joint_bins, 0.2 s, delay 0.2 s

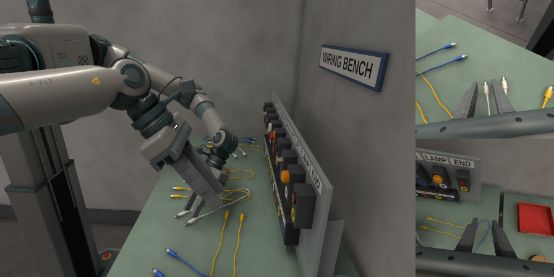R joints 84 72 -86 124 59 -69 57, 621 -390 320, 57 1 -82, 1 -100 0, 34. L joints 62 10 -91 72 102 -68 -82, 507 -111 55, -43 -41 -81, -70 72 0, 34. Torso joints 859. Base. Camera 667 -794 607, -13 91 -38, 99 12 -3

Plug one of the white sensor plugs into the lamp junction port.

128 128 128 128 128 128 128 68 125 127 128 123 127 129 124 68 128 128 128 128
